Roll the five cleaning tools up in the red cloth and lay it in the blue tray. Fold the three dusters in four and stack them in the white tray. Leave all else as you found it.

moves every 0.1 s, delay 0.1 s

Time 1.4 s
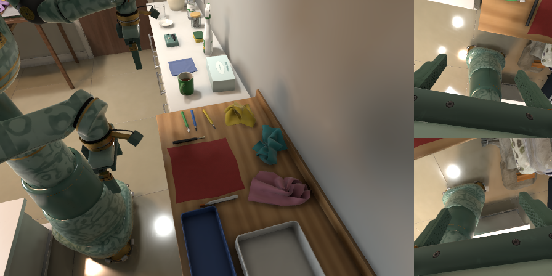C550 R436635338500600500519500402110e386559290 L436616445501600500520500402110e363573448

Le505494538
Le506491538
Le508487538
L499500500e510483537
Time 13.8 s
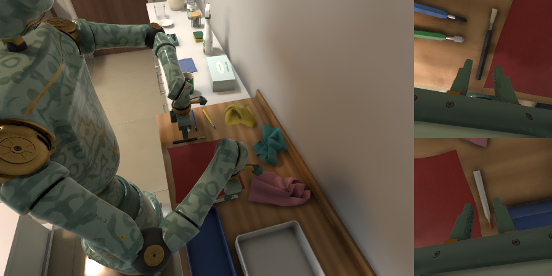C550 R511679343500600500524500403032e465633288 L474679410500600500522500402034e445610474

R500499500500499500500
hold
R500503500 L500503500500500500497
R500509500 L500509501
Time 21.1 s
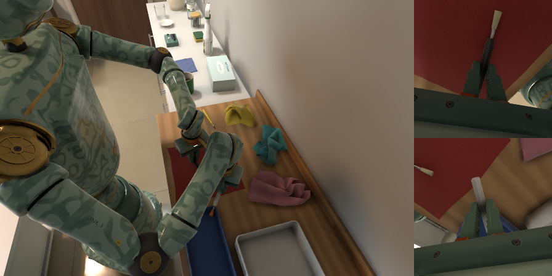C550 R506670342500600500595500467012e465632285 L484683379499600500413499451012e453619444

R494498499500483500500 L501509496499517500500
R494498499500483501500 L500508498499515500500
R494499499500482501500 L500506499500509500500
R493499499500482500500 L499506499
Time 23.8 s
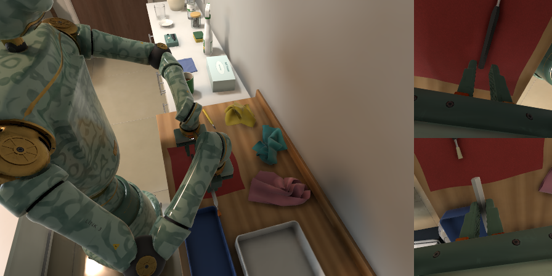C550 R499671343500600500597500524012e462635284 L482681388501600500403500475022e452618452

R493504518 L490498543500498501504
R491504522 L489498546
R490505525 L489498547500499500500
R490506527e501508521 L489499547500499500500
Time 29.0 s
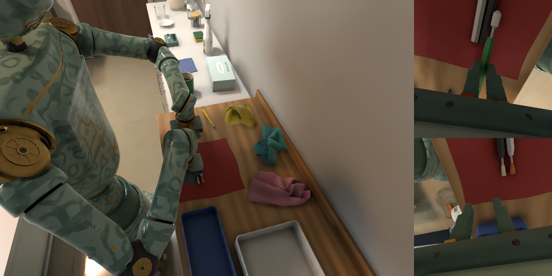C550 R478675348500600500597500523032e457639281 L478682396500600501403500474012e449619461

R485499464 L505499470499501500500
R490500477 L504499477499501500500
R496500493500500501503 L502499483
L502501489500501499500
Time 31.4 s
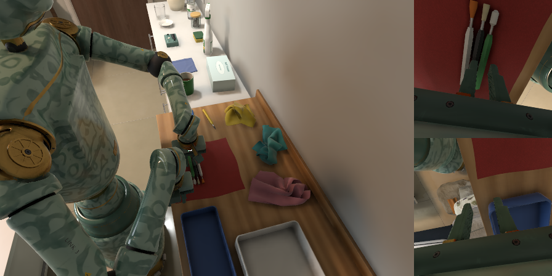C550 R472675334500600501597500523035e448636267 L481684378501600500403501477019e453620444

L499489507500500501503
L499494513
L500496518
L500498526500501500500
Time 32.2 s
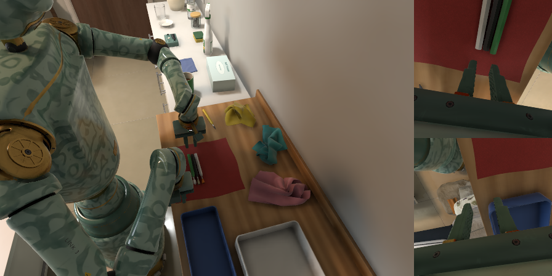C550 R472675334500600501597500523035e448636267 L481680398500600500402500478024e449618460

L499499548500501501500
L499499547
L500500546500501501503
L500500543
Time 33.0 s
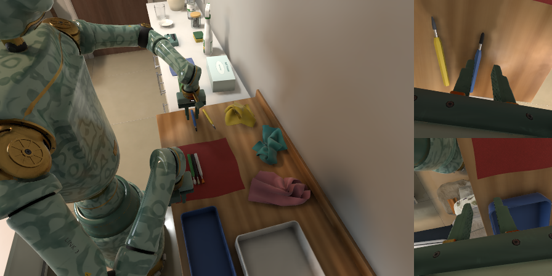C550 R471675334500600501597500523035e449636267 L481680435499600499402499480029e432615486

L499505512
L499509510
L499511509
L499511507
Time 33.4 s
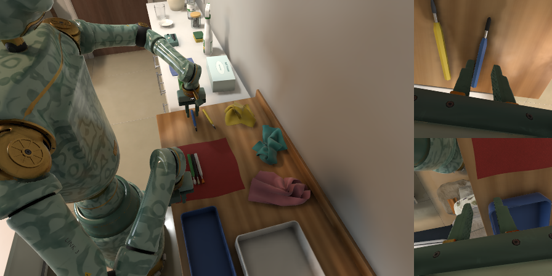C550 R471675334500600501597500523035e449636267 L480683440499600500402499480029e429616489

L499511504
L500512502
L500511500
L499509499
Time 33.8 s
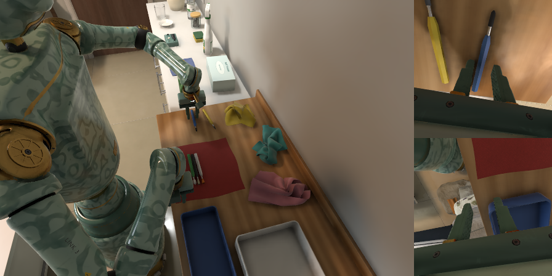C550 R471675334500600501597500523035e449636267 L481688442499600500402499479029e428618489

L499506499
L500503500
hold
hold
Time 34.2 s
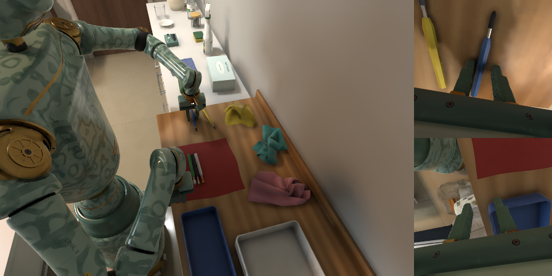C550 R472675334500600501597500523035e449636267 L481690442499600500402499480029e427620488

hold
hold
L500499500500500500471
hold
hold
L499500500
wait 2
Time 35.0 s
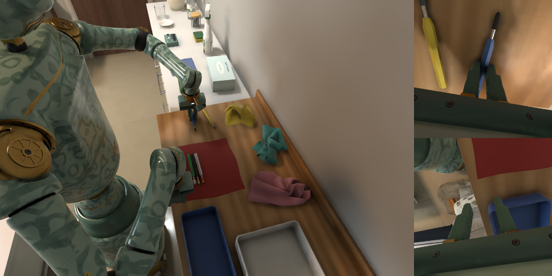C550 R471675334500600501597500523035e449636267 L480690442499600500402499480012e427620488

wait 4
L500488498
L501477496
L501477495
L500483492
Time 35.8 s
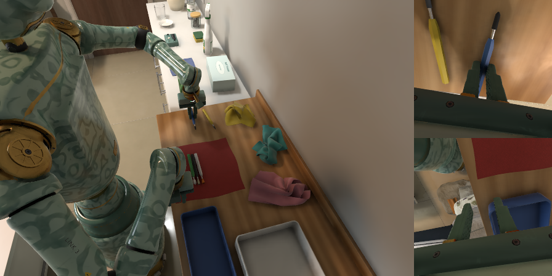C550 R472675334500600500597500523035e449636267 L481685441500600500402500480012e428618489

L501491487
L501497483
L501500477
L501500470500500499500
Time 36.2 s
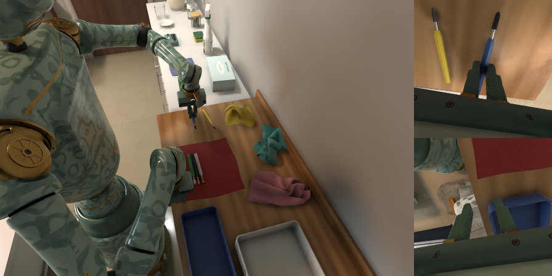C550 R472675334500600500597500523035e449636267 L481681434499600500402499480012e433616486

L501499464
L500499459
L501499456500499500500
L501500454
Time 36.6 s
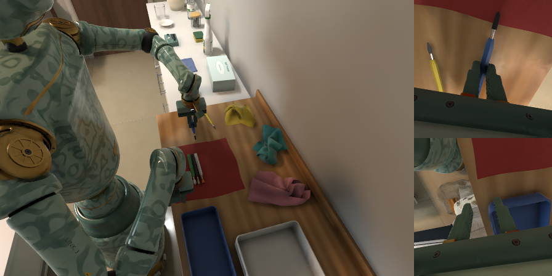C550 R471675334500600500597500523035e449636267 L481681420500600500402500479012e439617478

L501500453
L501499453
L500499456
L500499459500500499500
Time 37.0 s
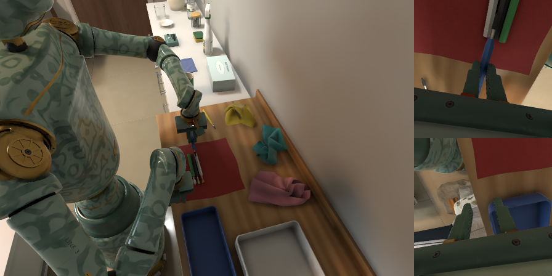C550 R472675334500600500597500523035e449636267 L482681399499600500402499478012e448618463

L501499463
L501499468499499499500
L501499475e503504478
L501500482
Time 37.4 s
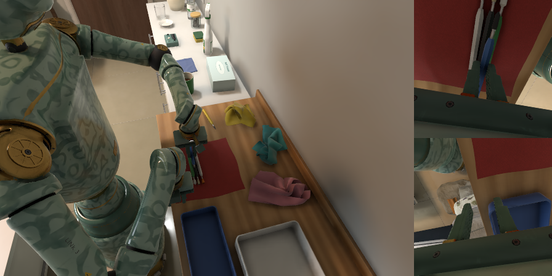C550 R472675334500600500597500523035e449636267 L482681383500600500402500478012e453618449

L501503488
L501506492
L501509494500500500500
L501512496
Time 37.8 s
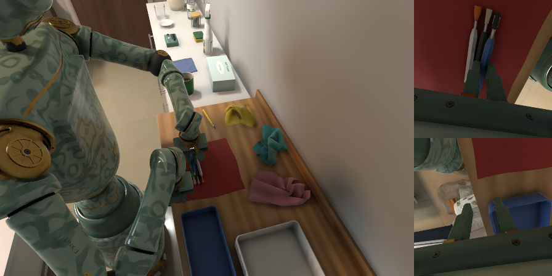C550 R471675334500600501597500523035e448636267 L483682377500600500403500478012e453620443

L500511497
L499508498
L500503499
hold
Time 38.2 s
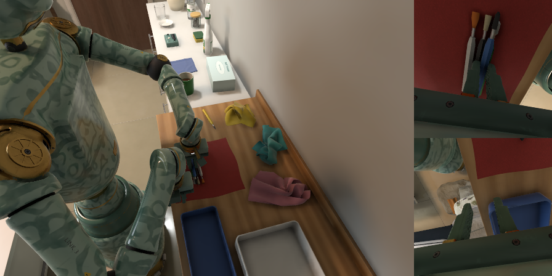C550 R472675334500600501597500523035e448636267 L483687375500600500403500478012e452623440

hold
hold
hold
L499500500500500500510
L499500500500500500508
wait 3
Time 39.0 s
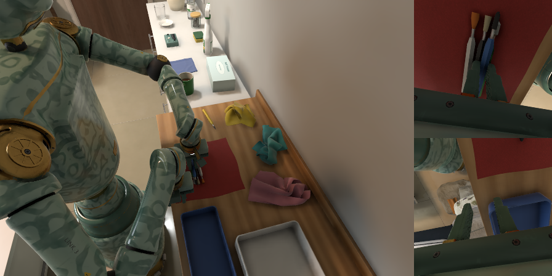C550 R472675334500600501597500523035e448636267 L483687375500600500403500478014e452623440

hold
hold
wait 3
L500490501
L501481503
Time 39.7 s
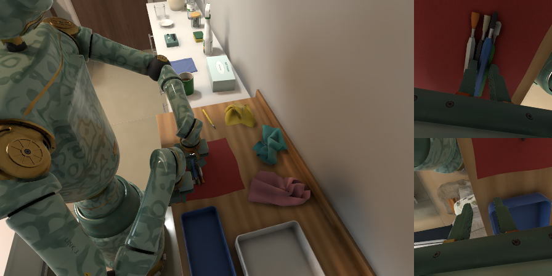C550 R472675334500600501597500523035e448636267 L483687375500600500403500478020e452623440

L501481505
L500486506
L501492509500499500500
L502497514500498500503
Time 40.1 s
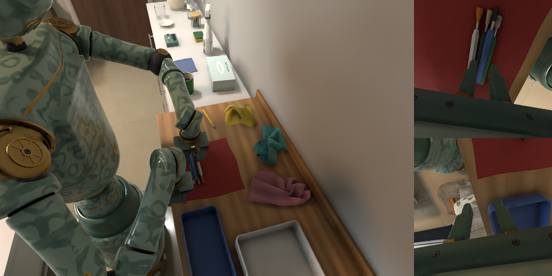C550 R472675334500600501597500523035e448636267 L483680378500600500403500477020e454619443

L502500521500497500500
L502500528501497500500
L503500534501497500500
L504500539500497501500
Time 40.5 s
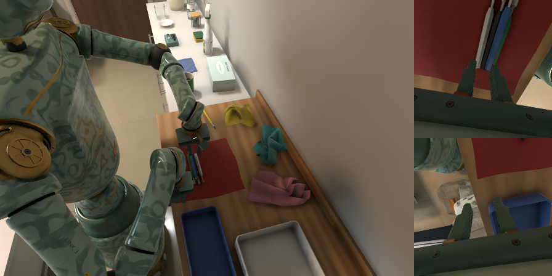C550 R472675334500600501597500523035e448636267 L484680388501600500404501473023e452618451

L504500543500497501500
L504500545500497500503
L504500547500497500500
L505500548
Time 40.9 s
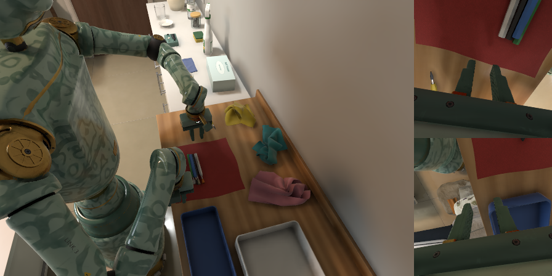C550 R472675334500600501597500523035e448636267 L487680407500600500405500469026e447617465

L505500548500498500500
L504500547501497500500
L504499545501497500500
L504500543500497500503
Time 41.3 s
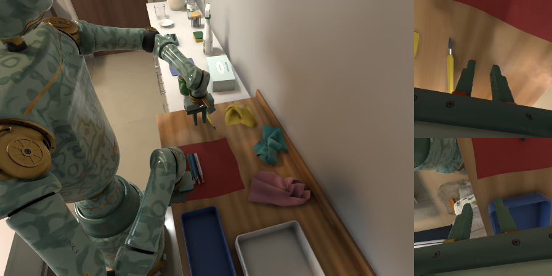C550 R471675334500600501597500523035e448636267 L489680428500600500406501465026e440616478

L504500538500497500500
L504500533500497500500
L503500527501497501500
L502500521501497500500
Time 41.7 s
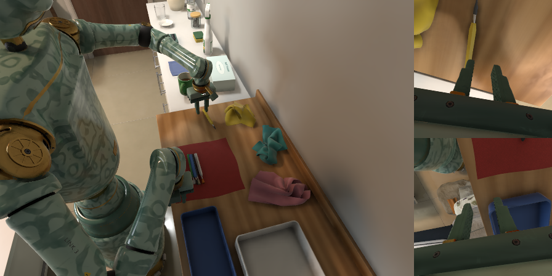C550 R471675334500600501597500523035e448636267 L491680445500600500408500461029e433614486

L502501516
L502505513500500500500
L502508510
L501511508
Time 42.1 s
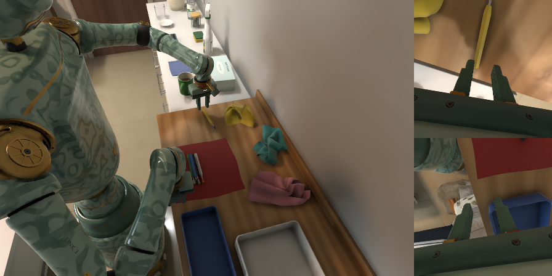C550 R471675334500600501597500523035e448636267 L492681451500600500409500459029e431614488

L500512507
L500512505
L500511502
L500510500
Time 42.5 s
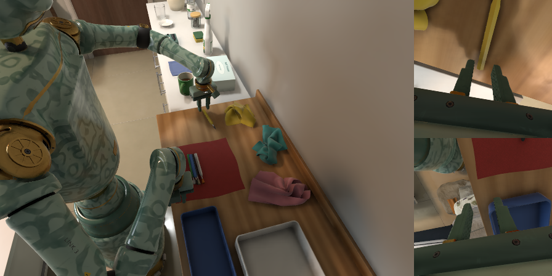C550 R471675334500600501597500523035e448636267 L493687454500600500409500459029e430617488

L500508499
L500506499
L499503500
hold
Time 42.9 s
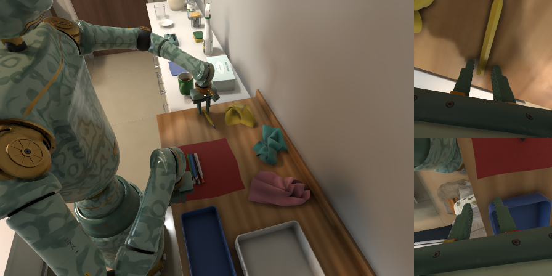C550 R472675334500600501597500523035e448636267 L493690454500600500409500459029e430619486

hold
hold
L500500500500500500471
hold
hold
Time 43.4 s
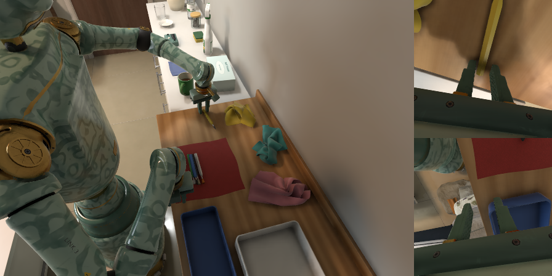C550 R472675334500600501597500523035e448636267 L493690454500600500409500459012e430619487

hold
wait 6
L500488499
L500476497
L500476495
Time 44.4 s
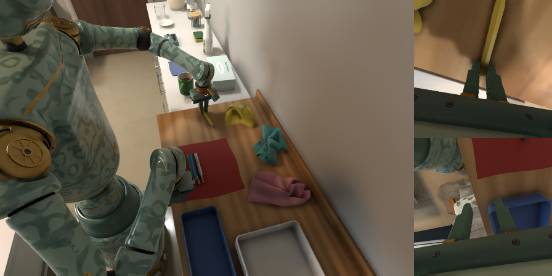C550 R472675334500600501597500523035e448636267 L493687454500600500409500459012e430616488

L499482493
L499490489500501500500
L498496485500502500500
L497498478500503500500
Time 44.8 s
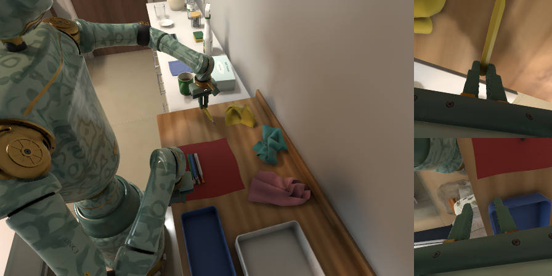C550 R472675334500600500597500523035e448636267 L493680451500600500408500460012e431614488

L495499472500503500500
L494499466500503500500
L493499461499503500500
L492499458499503500500
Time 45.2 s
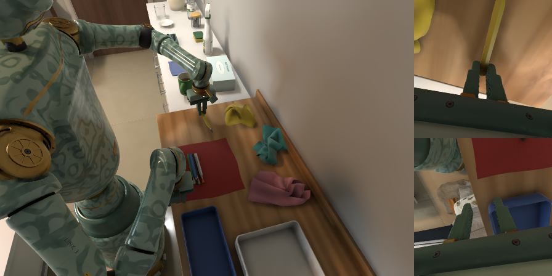C550 R471675334500600500597500523035e448636267 L491680439500600501407501464012e435615484

L492499457500503500500
L492498456500503500500
L491499457500503500500
L492499458499503500500
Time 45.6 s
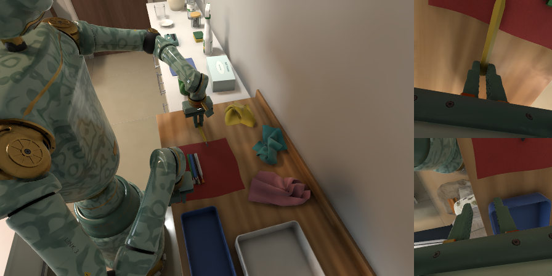C550 R472675334500600500597500523035e448636267 L487680420500600501405500468012e441616475

L493499461499503500500
L493499466500503500500
L494499471500503500500
L496499477499503500500
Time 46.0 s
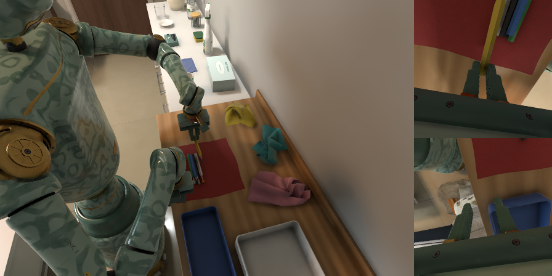C550 R472675334500600500597500523035e448636267 L484680403500600500404500473012e447617465

L497500484499502500500
L498504490500501500500
L499507494
L500511496e498511495
